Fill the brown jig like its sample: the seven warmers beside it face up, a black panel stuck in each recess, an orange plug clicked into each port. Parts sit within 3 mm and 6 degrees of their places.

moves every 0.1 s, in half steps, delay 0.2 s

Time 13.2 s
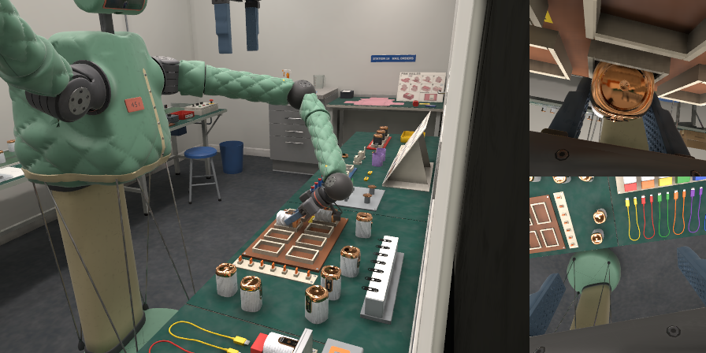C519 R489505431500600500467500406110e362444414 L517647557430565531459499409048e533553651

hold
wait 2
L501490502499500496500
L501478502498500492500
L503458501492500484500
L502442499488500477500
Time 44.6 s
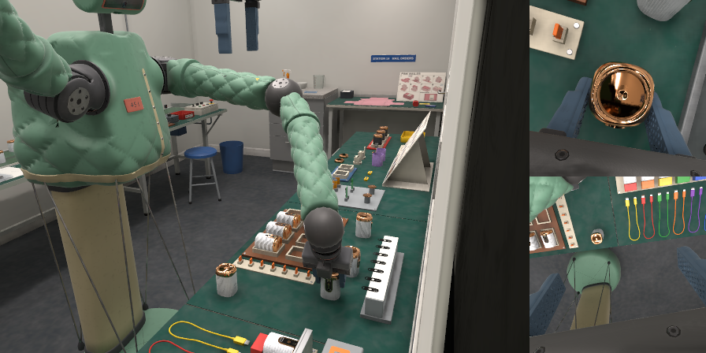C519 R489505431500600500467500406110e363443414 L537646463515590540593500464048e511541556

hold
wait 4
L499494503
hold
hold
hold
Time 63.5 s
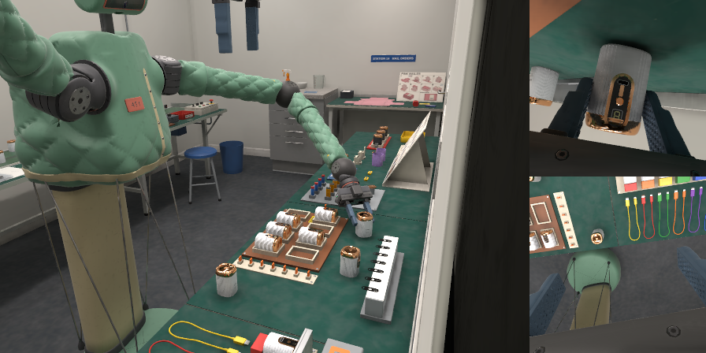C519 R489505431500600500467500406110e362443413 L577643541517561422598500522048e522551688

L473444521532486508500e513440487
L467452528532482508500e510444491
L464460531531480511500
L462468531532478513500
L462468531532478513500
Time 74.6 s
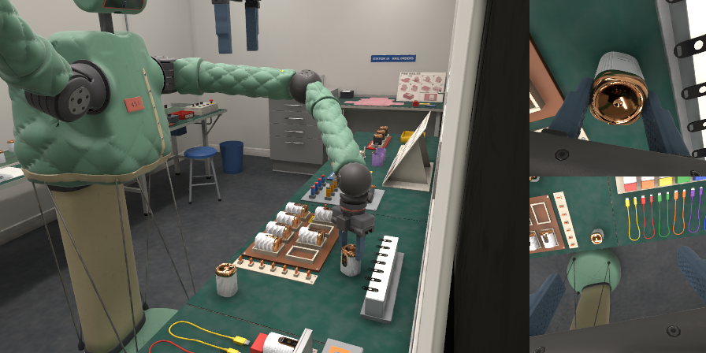C519 R489505431500600500467500406110e362443414 L555642488500600500553500415048e533539604

L499502503
L499500503500500500518
hold
hold
L499498503
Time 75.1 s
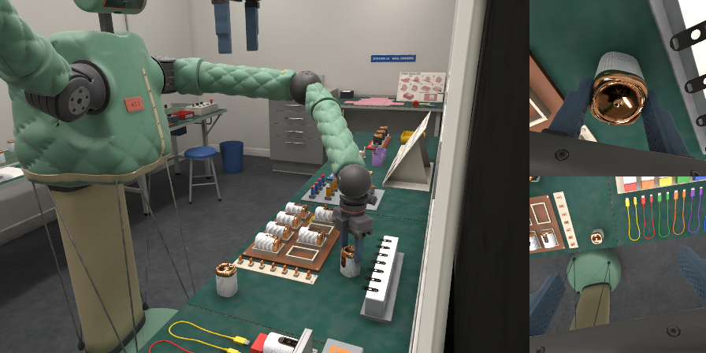C519 R489505431500600500467500406110e362443414 L555643488500600500546500411050e533540604

hold
hold
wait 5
L499488503501500496500e496496482
L499480503503500491504
L496470501508500485500
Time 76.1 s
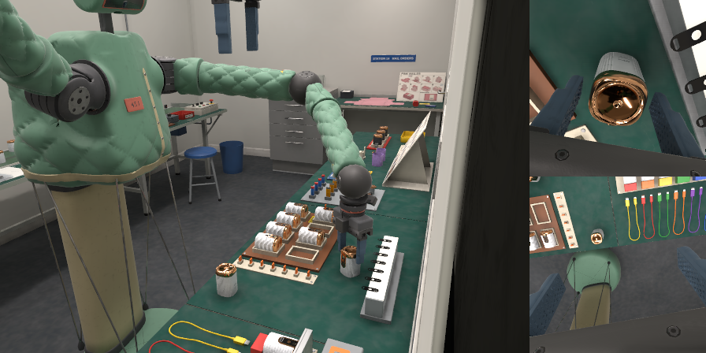C519 R489505431500600500467500406110e362443414 L555642488501600500546500411066e533539604

L494468502510500480500
L491470499513500475500
L486476496515500470500
L480482492517500467500
L483486493517498467500
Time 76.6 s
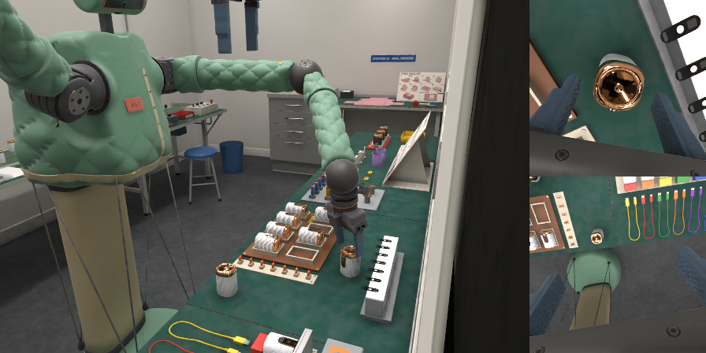C519 R489505431500600500466500406110e362443414 L553636487521597510546500411070e531528596

L484490495515500470500
L484490495513500475500
L487492498510500484500
L494494500505500490500
L496494501
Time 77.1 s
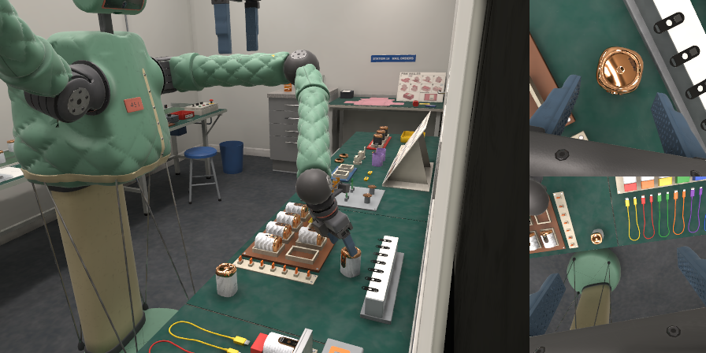C519 R489505431500600500467500406110e363443414 L549634485542588521546500411070e527522585

L497496503
hold
hold
hold
hold
L501510504
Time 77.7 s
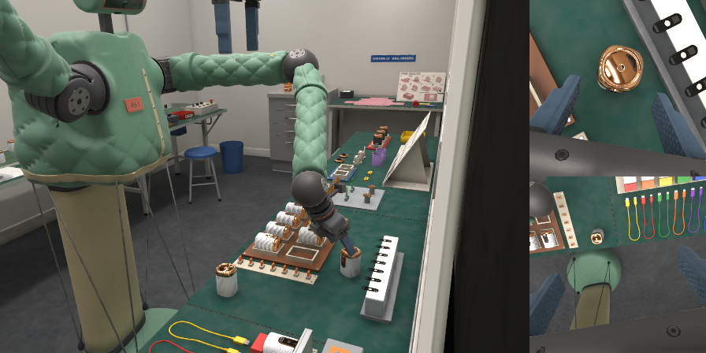C519 R489505431500600500467500406110e363443414 L549634485544587522546499411070e526521582

L504524505
L507534508500502500500
L511536509
L514536512
L516528511
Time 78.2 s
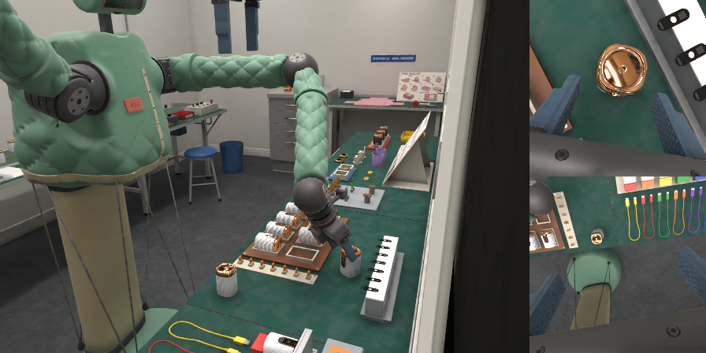C519 R489505431500600500467500406110e363443414 L551641486545587522545500411070e526526582

L518516511
L514510510499500498465
L509504508
L504500505500500500500
hold
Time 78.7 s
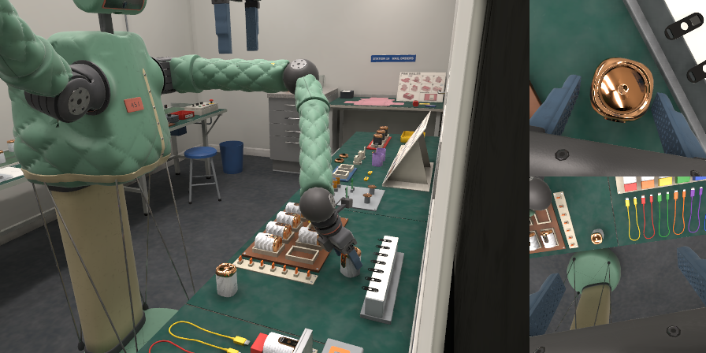C519 R489505431500600500467500406110e363443414 L555646488545586522545499411049e527529583

hold
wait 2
L499490504499500503500
L497478505496502508500
L495460510492504515500
L490446516490508520500
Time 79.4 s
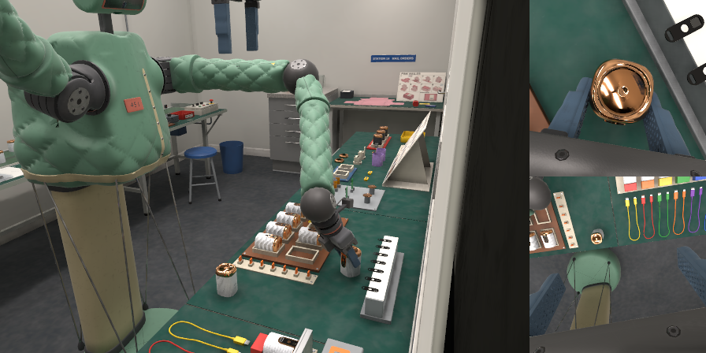C519 R489505431500600500467500406110e363443414 L555646488544587522545500411048e527529583

L492436528488512527500
L490432533488516529500
L490434541489518531500e519486578
L488440542489520531500
L488448542490520533500
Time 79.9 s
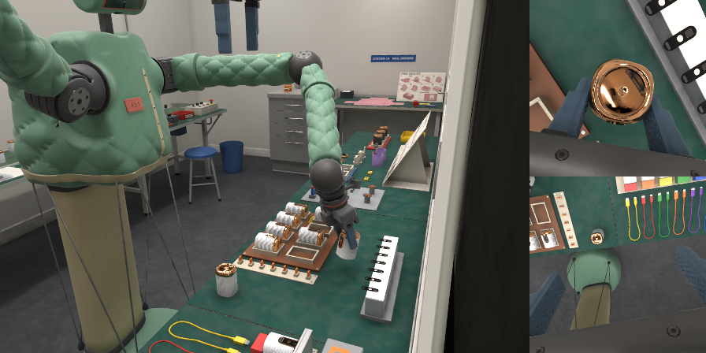C519 R489505431500600500467500406110e363443414 L553633493528595511537500407048e532523600

L487454542492520532500
L487462542492520532500
L487466544494520533500
L487472544496520533500
L488478546496520533500
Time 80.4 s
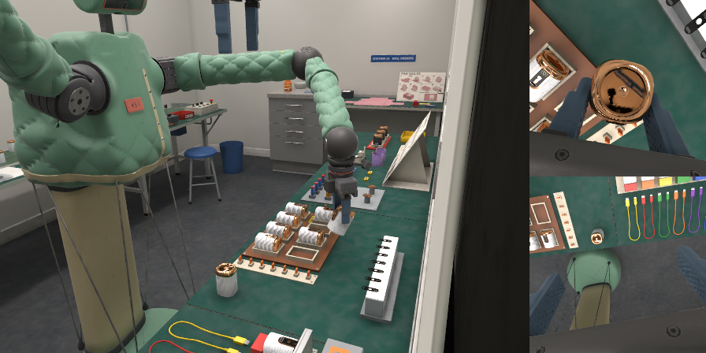C519 R489505431500600500466500406110e362443414 L550620503501600499520499402048e536521622

L488486546499518534500
L488492548499518534500
L488498546500520534500
L488504548500520534500
L488510548502520533500e499542496
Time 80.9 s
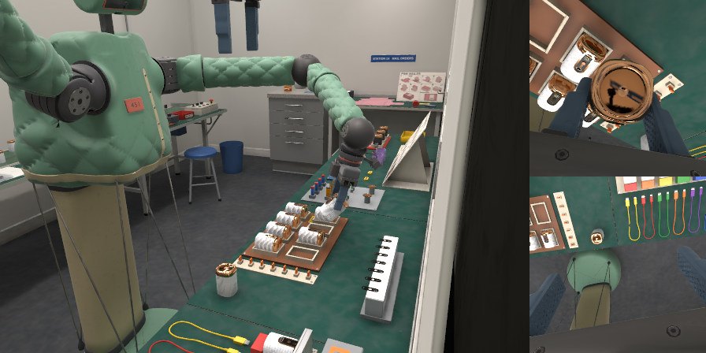C519 R489505431500600500467500406110e362444414 L547616516468595500501500400048e536531636

L489518550504520532500e498542488
L486524549504520532500e497546484
L487530551506520532500
L489536550508520531500
L491540549508520531500
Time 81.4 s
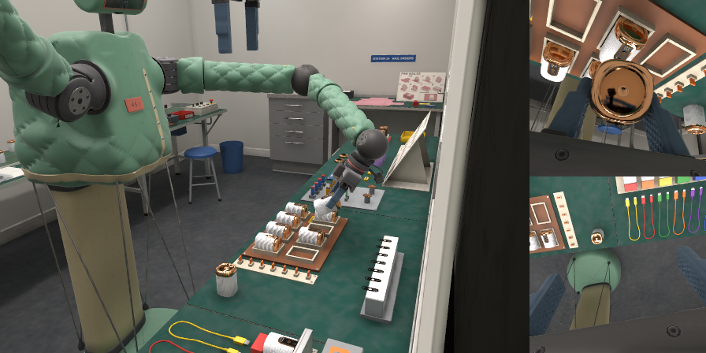C519 R489505431500600500467500406110e362443414 L544620527444583509484500401048e536538638

L491548549508520531500
L492556551510520530500
L494552546511516526500
L494546540510514524500e491548453
L495532529508512516500e493530454
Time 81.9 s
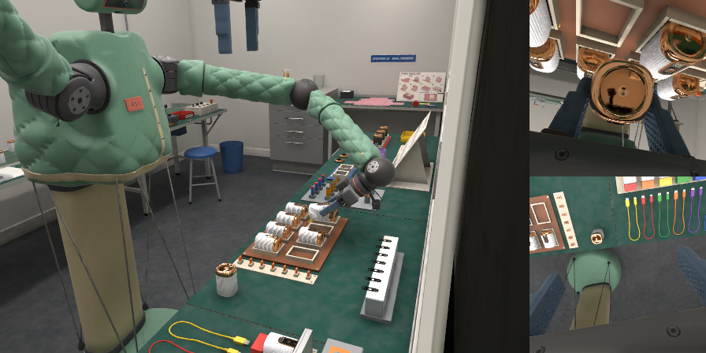C519 R489505431500600500467500406110e362443414 L542632539426562526467500406048e534552634

L495518518505508509500e496514461
L499504509501504504500e497506472
hold
hold
L499498503
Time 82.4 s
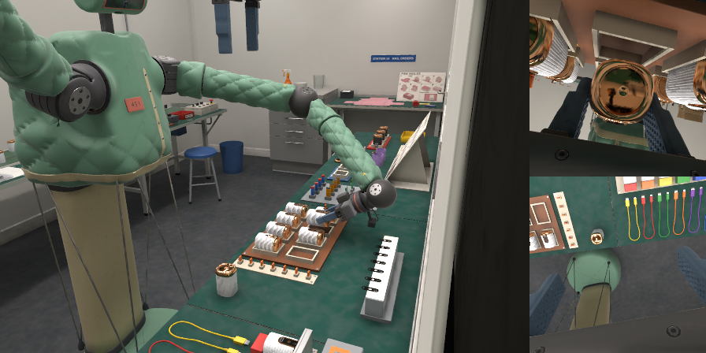C519 R489505431500600500467500406110e362444414 L542641545421550536459500409048e533557629

hold
hold
L499498503
hold
L499498503
hold
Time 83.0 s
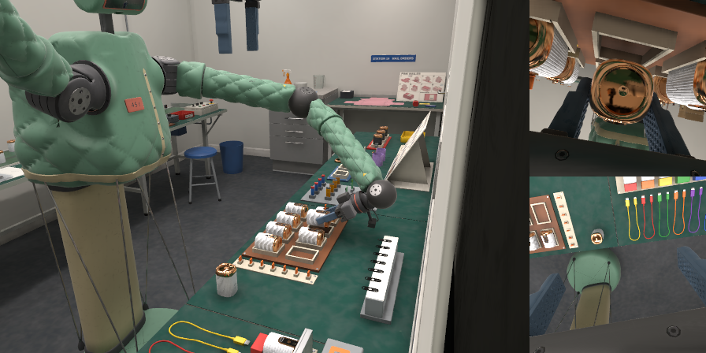C519 R489505431500600500467500406110e362443414 L542641545421550536458500409048e533557628

hold
L499504503
L499510503
L499516503500498500500
L501518502499498498500
L499518503
L499514503
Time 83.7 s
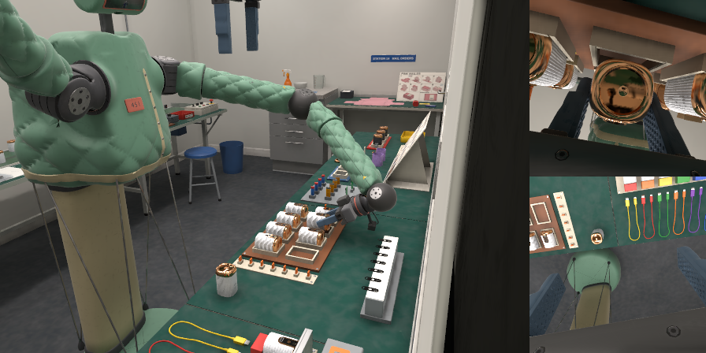C519 R489505431500600500467500406110e362443414 L542644545421551535459500409048e533559628

L499510503
L499506503500500500514
hold
hold
hold
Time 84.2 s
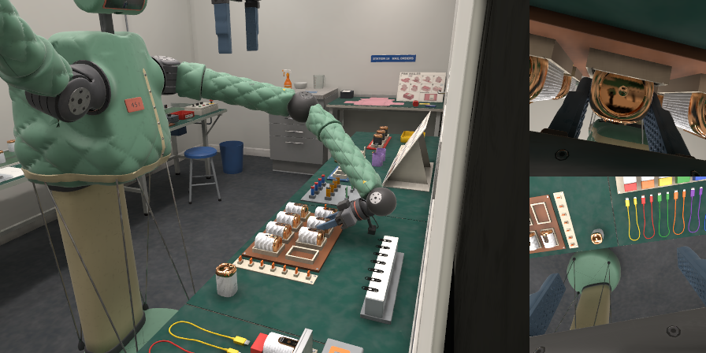C519 R489505431500600500467500406110e362443414 L542647545421550535459500409048e532561627

hold
L498498501
hold
hold
hold
L499488503499500496500
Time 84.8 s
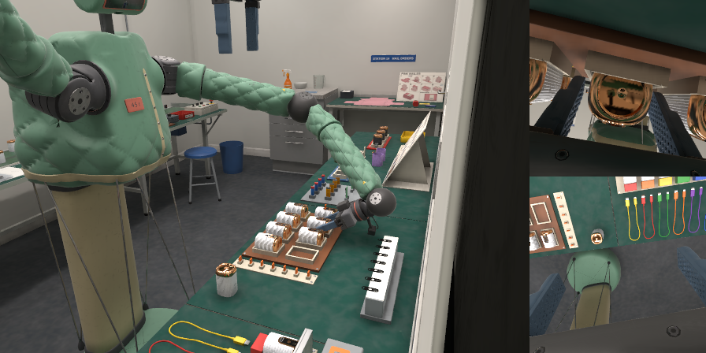C519 R489505431500600500467500406110e362443414 L542648545421551535459500409062e532561627

L499476503495500491500
L501458502492500484500
L501442502490500476500e512448523
L499428496486500469500e512432536
L490426489482500466508e509434539
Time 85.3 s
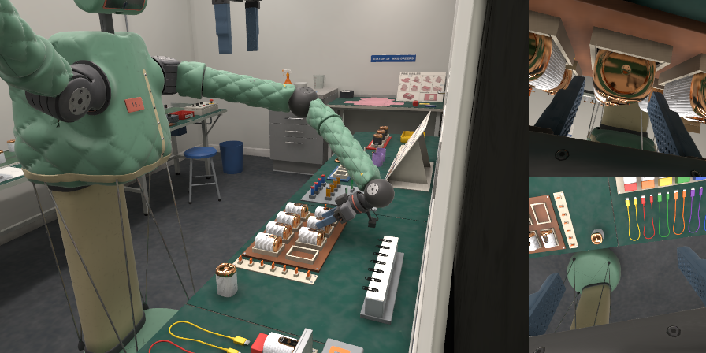C519 R489505431500600500467500406110e362443414 L542642545426558533459500409062e533557631

L473438475484500465500e505446528
L457450459484498465500e504456511
L438466447484498465500e503464497
L427476438484500465500e503470482
L419484432482500464500e503474470
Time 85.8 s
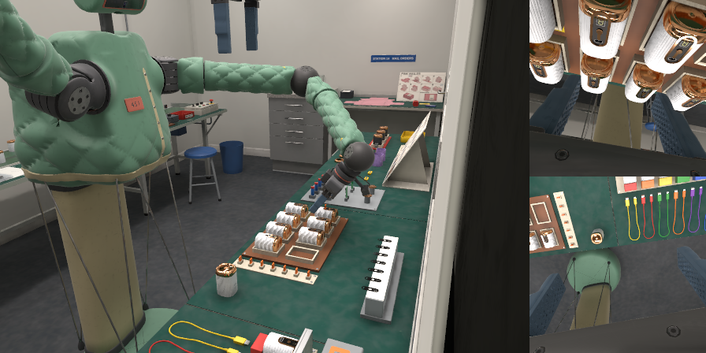C519 R489505431500600500466500406110e362443414 L536627538448583523460500408070e536539642

L421486433482500464500e502476461
L423490437484498465500e502476453
L422492435484498465500e502478442
L422496435482500464500e498480431
L421498433482500464500
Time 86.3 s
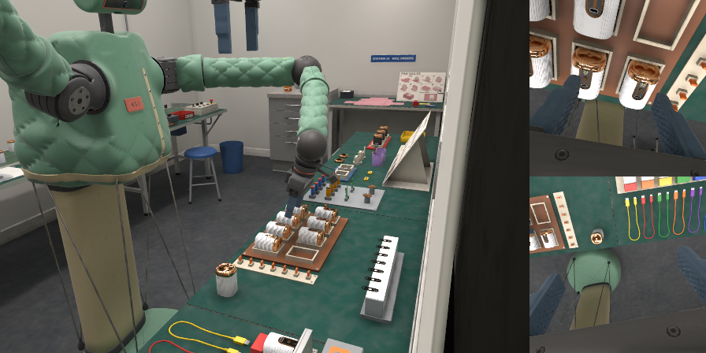C519 R489505431500600500467500406110e363443414 L515624520479597510460501408070e536529636

L419504434484500463500
L421504431484498463500
L421508433484498463500
L422512435484500465500
L419516434484500463500
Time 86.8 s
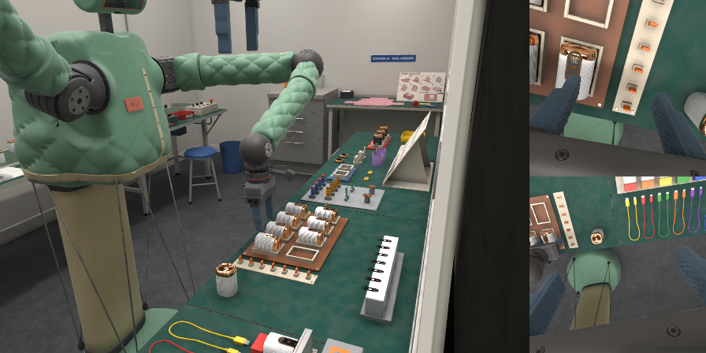C519 R489505431500600500467500406110e363443414 L495625502512599495461500408070e535523615

L422520435484500463500
L420522436484500463500
L420522436484500465500
L428522441485500467500
L438520451487500473500
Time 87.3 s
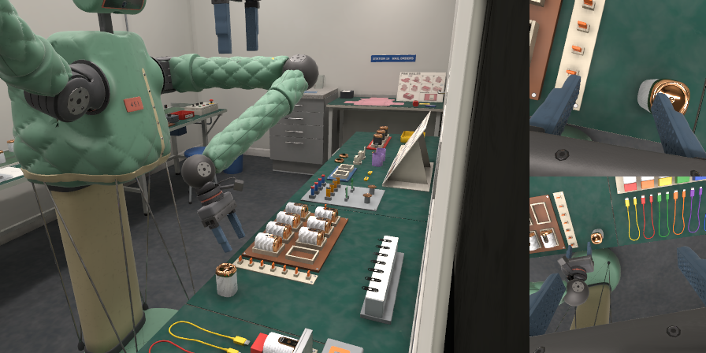C519 R489505431500600500467500406110e363443414 L475630484543588482461501408070e526526582

L455514466489500480500
L475508481494500487500
L489502493
L496498499499500498500
hold
